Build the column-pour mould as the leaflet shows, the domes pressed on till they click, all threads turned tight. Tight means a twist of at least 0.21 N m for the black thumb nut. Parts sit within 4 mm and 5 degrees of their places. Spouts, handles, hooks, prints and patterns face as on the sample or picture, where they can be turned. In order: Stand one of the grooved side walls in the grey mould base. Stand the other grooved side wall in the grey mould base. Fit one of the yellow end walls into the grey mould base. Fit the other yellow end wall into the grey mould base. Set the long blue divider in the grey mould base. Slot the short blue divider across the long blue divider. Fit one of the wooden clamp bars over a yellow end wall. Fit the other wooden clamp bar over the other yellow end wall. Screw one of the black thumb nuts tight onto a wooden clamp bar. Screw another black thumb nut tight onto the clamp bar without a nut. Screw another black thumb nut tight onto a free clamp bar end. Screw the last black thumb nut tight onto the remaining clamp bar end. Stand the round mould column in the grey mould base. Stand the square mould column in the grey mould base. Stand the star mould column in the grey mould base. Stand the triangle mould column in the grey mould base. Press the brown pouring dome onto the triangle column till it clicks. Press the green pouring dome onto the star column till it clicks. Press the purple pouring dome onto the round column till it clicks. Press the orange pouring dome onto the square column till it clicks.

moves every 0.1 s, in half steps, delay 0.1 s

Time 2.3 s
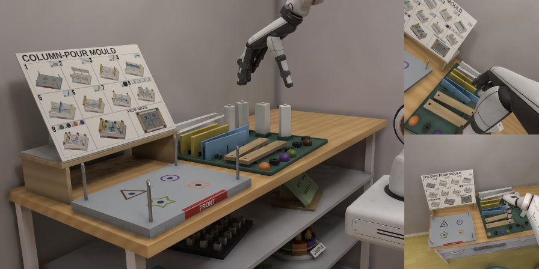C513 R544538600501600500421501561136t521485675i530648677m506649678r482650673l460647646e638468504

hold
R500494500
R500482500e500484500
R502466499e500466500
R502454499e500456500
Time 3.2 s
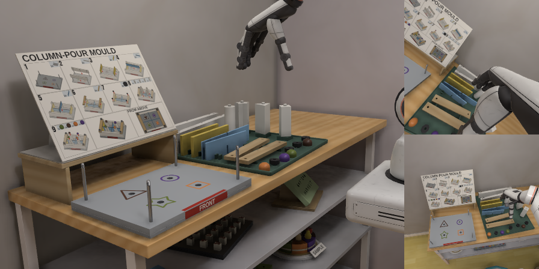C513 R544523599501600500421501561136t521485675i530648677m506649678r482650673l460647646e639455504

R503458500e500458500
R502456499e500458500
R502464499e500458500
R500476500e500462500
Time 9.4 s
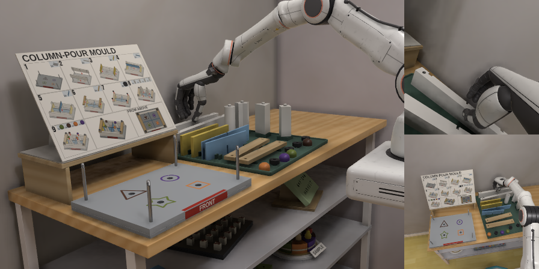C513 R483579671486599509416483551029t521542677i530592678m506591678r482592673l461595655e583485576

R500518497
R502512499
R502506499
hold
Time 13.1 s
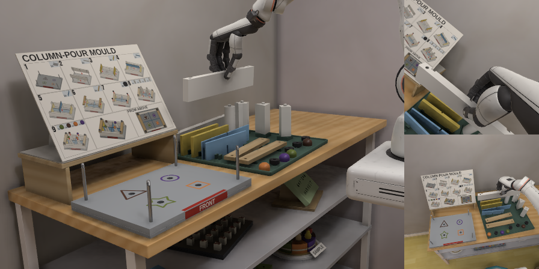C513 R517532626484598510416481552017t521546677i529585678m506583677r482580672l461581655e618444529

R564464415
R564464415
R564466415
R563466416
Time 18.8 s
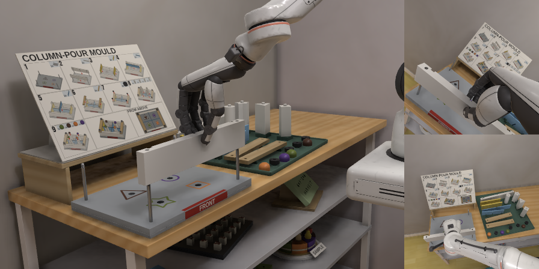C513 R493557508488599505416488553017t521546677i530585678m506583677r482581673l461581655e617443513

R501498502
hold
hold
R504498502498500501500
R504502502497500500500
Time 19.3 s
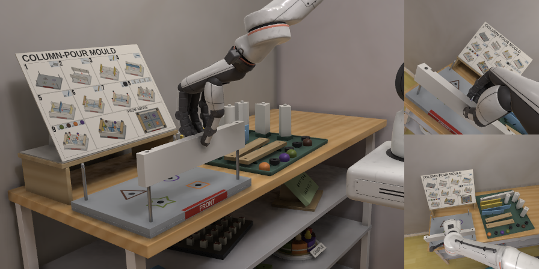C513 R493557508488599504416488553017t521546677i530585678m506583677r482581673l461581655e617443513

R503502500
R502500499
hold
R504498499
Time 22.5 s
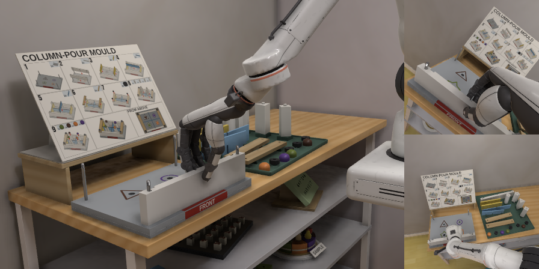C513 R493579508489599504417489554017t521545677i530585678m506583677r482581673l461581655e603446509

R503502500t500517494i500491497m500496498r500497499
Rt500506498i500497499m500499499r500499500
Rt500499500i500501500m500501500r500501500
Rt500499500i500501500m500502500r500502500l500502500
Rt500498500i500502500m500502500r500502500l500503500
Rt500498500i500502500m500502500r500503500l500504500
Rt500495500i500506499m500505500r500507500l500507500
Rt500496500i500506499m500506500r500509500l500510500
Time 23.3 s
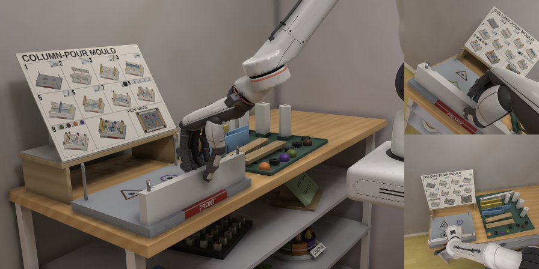C513 R493579508489599504417489554023t521543677i530588679m506586677r482584673l461585655e603446509

Rt500498500i500504500m500505501l500510500
Ri500501500r500504500
hold
R501490502t500501500i500499500
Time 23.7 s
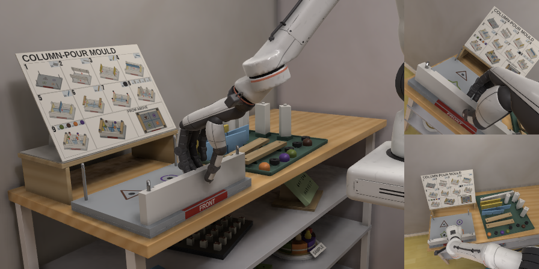C513 R493579508489599504417489554031t521540677i530593678m506592678r482592673l461595655e603446509

R502482503
R502472506
R503464510
R502458523499500498500
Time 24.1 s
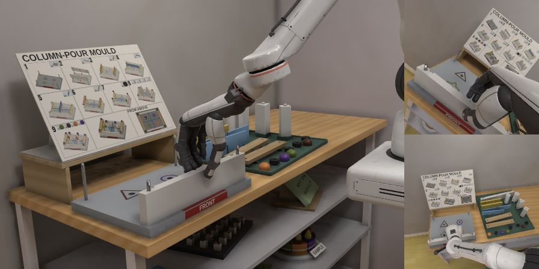C513 R493575509489599504417489554030t521541677i530592678m506592678r482593673l461596655e607445510

R502458538
R504464556498498497500
R502470572499498496500
R504482591498498494500
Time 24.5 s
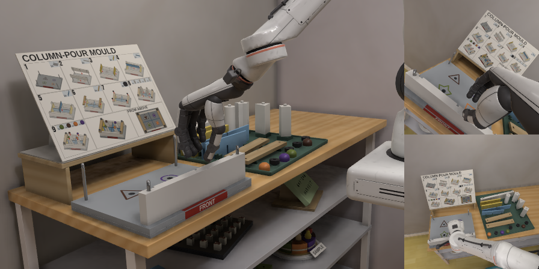C513 R494567518491600502416491553030t521541677i530592678m506592678r482593673l461596655e613444514

R503494604498498494500
R503498611497500495500
R503500614498500494500
R506500614499498496500
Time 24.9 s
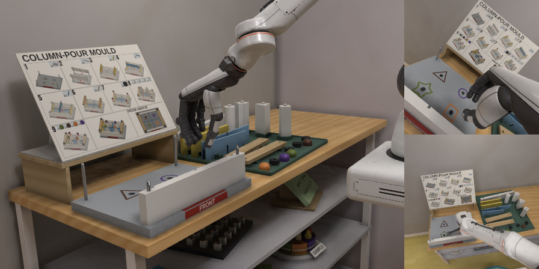C513 R494566540496600499415497553030t521541677i530592678m506592678r482593673l461596655e611444518

R504500613499498496500
R504500615499498496500
R504502615498498494500
R506500614498498494500
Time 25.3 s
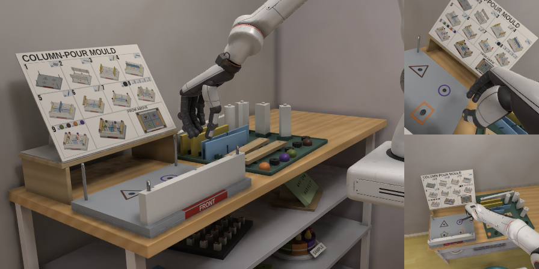C513 R494567564500600497414501551030t521541677i530592678m506592678r482593673l461596655e606446525

R504500613499498496500
R504502613501498494500
R506502611501498494500
R506502611499498496500
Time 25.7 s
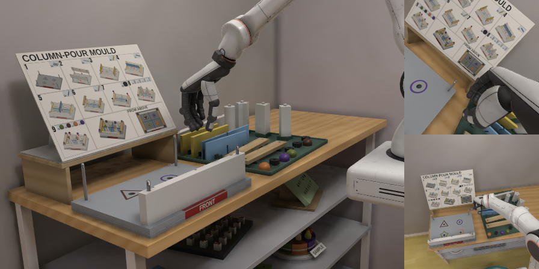C513 R495567589505600495414507550030t521541677i530592678m506592678r482593673l461596655e599450535

R506502611499498496500
R504502613499498496500
R503500611501498494500
R503500611501498494500
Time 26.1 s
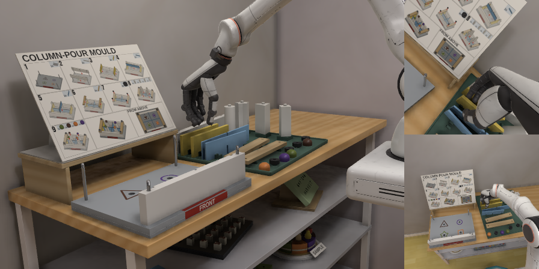C513 R495568613509599493413512548030t521541677i530592678m506592678r482593673l461596655e592457548

R505502610499498496500
R504502613499498496500
R503502611499498496500
R502500602499500496500
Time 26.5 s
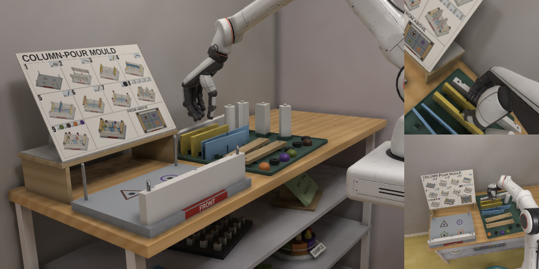C513 R496569637514599491413517546030t521541677i530592678m506592678r482593673l461596655e585470563

R502502589499500496500
R504500574
R502498558502498499500
R502496540
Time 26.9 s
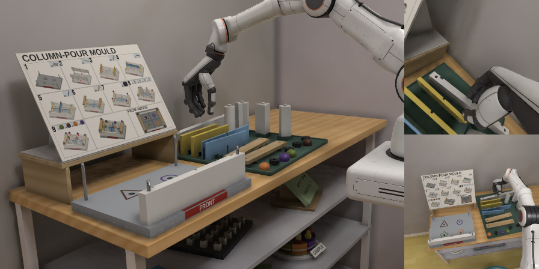C513 R497570656518598490413520545030t521541677i530592678m506592678r482593673l461596655e582484574

R500498524502500499500
R503500510
hold
R502498499
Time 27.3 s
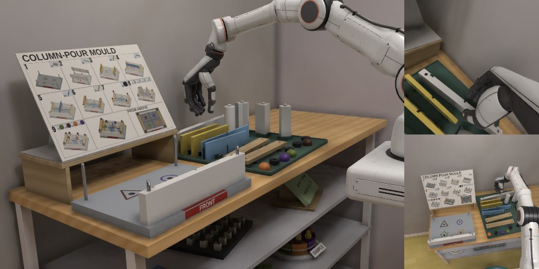C513 R497570661519598490413521545030t521541677i530592678m506592678r482593673l461596655e581488576

hold
hold
R503498500
R506498501 B501502500
R507498503 B501504500
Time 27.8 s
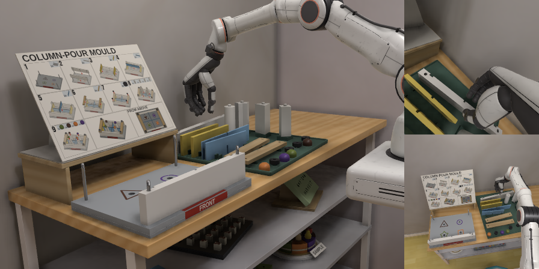C513 R497570661518598490413521545030t521541677i530592678m506592678r482593673l461596655e581488576

R510498503 B502505500
R513498505 B502506500
R516498508 B502508500
R516498508 B503509500
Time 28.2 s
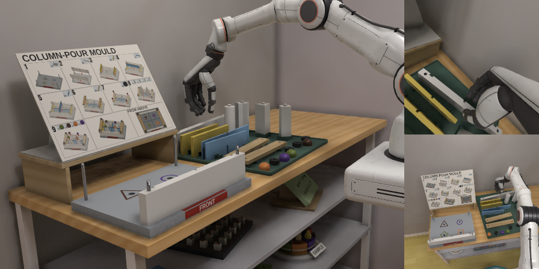C513 R497570661518598490413521545030t521541677i530592678m506592678r482593673l461596655e579488575

R519496509 B503510501
R521496512 B504511501
R524498513 B504512500
R523498515 B504513500
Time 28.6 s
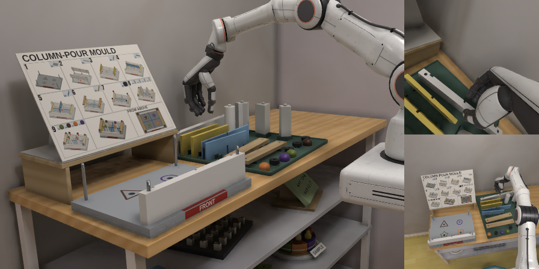C513 R497570661518598490413521545030t521541677i530592678m506592678r482593673l461596655e577487574

R525498514 B504514500
R527496513 B505515500
R528496515 B505515500
R527498517 B505515501
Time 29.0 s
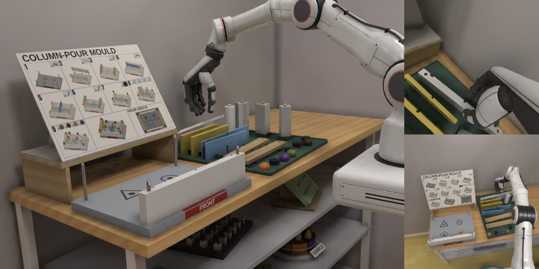C513 R497570661518598490413521545030t521541677i530592678m506592678r482593673l461596655e574487571

R527498517 B505515501
R530498518 B505516500
R530498518 B505516500
R529498516 B505516500
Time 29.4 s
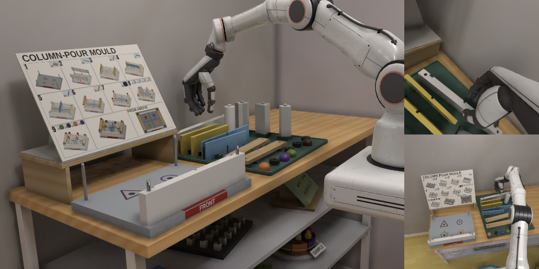C513 R497570661518598490413521545030t521541677i530592678m506592678r482593673l461596655e570488569

R529500516 B505516500
R529500516 B505516500
R528498515 B505515501
R525498514 B505514501
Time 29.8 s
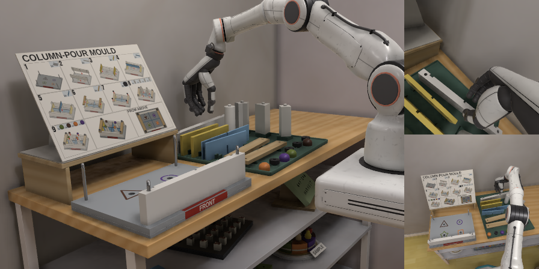C513 R496570661518598490413521545030t521541677i530592678m506592678r482593673l461596655e567488567

R525498514 B504513500
R525498514 B504513500
R523496511 B504512500
R520498511 B504511500
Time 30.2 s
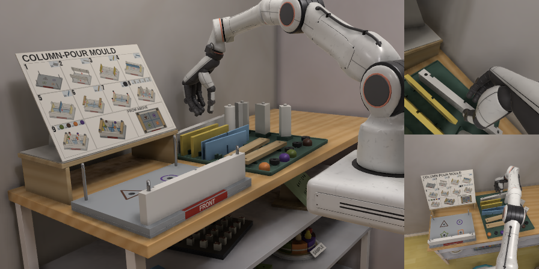C513 R496570661518598490413521544030t521541677i530592678m506592678r482593673l461596655e564489565

R517498510 B503510500
R516498508 B502509500
R513496505 B502507500
R513498505 B502506500
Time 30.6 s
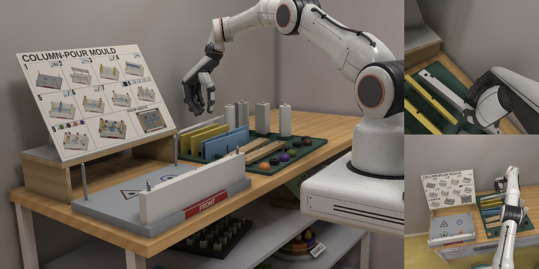C513 R496570660518598490413521544030t521541677i530592678m506592678r482593673l461596655e562490564

R508498504 B502505501
R507500503 B501504500
R504498499
hold
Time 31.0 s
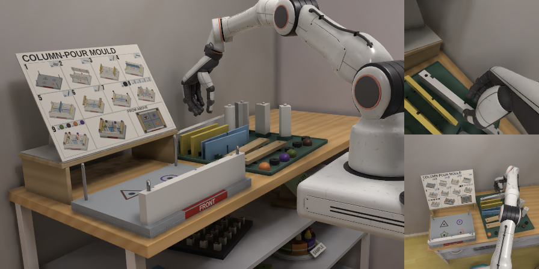C513 R496570660518598490413521544030t521541677i530592678m506592678r482593673l461596655e561491564

hold
hold
hold
R500504497t500501500i500499500r500499500l500499500
R502512499
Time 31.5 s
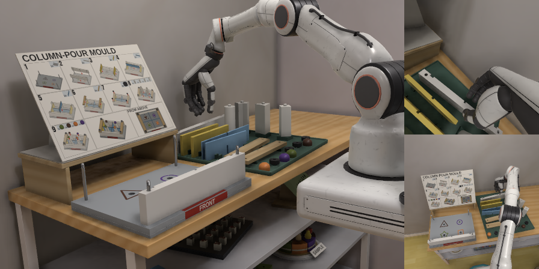C513 R496570661518598490413521545030t521541677i530592678m506592678r482593673l461596655e561491564

R502524499
R500530500
R499530498
R499528498
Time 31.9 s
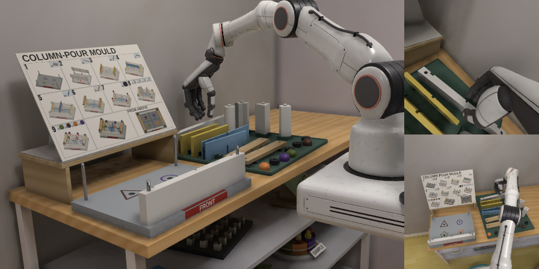C513 R496576661519598490413521544029t521542677i530591678m506592678r482592673l461595655e561493565

R500526497
R500526497
R500518497
R502512499
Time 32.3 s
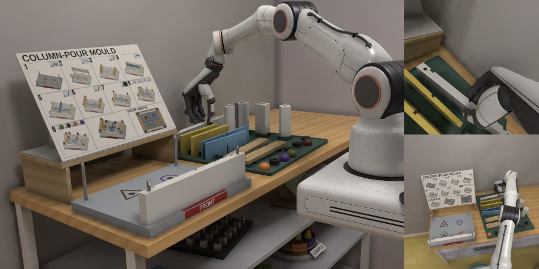C513 R496582661519598490413521544029t521542677i530591678m506592678r482592673l461595655e560494565

hold
hold
R500496497
hold
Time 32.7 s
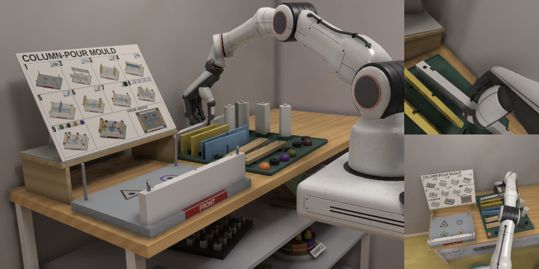C513 R496583661518598490413521544029t521542677i530591678m506592678r482592673l461595655e560494565

hold
hold
hold
R499498496
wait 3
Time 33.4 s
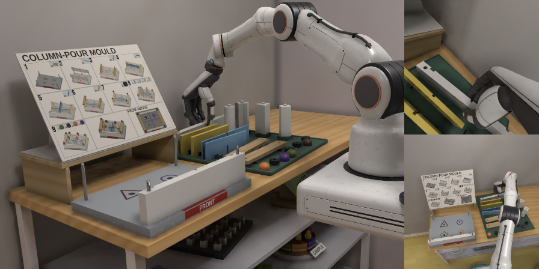C513 R496583661518598490413521544029t521542677i530591678m506592678r482592673l461595655e560494565

Rt500505500i500494500m500495500r500495500l500494500
hold
Rt500505500i500494500m500495500r500494500l500494500
Rt500500499i500499500m500495500r500494500l500494500
R502498496t500499500m500495500r500494500l500494500
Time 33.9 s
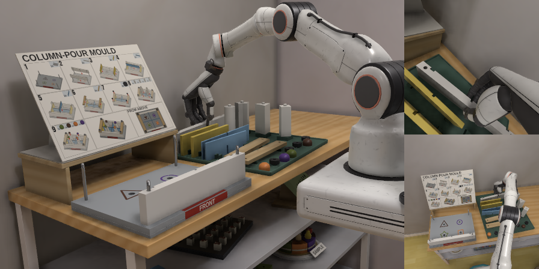C513 R496583661518598490413521545021t521545677i530587679m506586678r482585673l461588655e560494565

Rm500498500r500494500l500494500
Rt501511498i499493498m500499499r500497500l500498500
Rt502521495i499489497m500498498
Rt503527491i499486495m500495497r501497499
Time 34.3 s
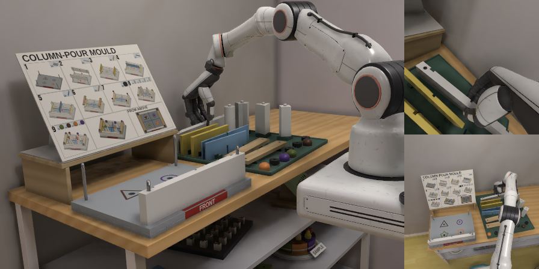C513 R496583660518598490413521544019t521545677i530586678m506585678r482581673l461583656e560494565

Rt502525492r501496498
R500494497i499485495m500494498r501495498l500499500
R500486497
R500472497
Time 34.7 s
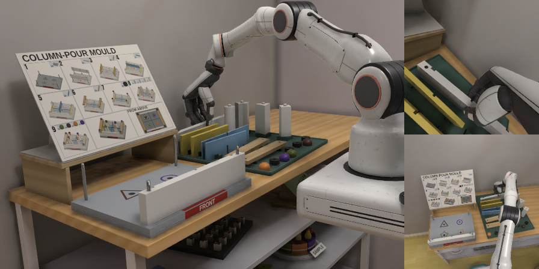C513 R496583660518598490413521544017t522547677i529586678m505585678r482581673l461582656e560493565

R500456500i500484495
R502440499
R500426497
R500414497
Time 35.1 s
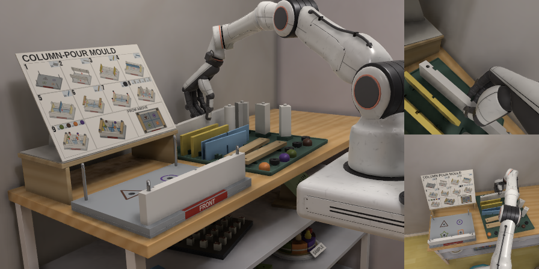C513 R496572660518598490413521545017t522547677i530587679m505584678r483580673l461582656e561491564

R500408497
R503406493
R507412485500502500500
R512422472500508500500
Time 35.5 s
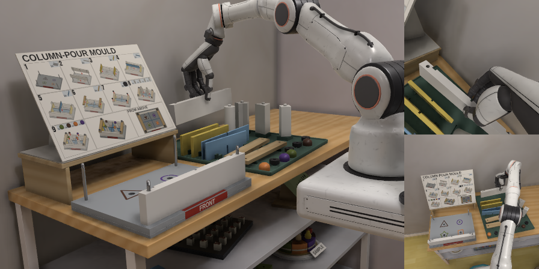C513 R496553660518598491413520545017t522547677i530587679m505584678r483580673l461582656e562487562

R520436456499514498500
R527450444499518498500
R534464434500522500500t500523492
R539476423500526500500
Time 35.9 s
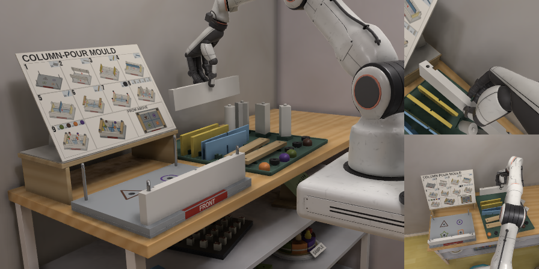C513 R502543649517598488420520556017t522547676i530587679m505584678r483580673l461582656e567469549

R543484415499528498500
R544488410499530498500
R548490405499532498500
R549492399499534498500
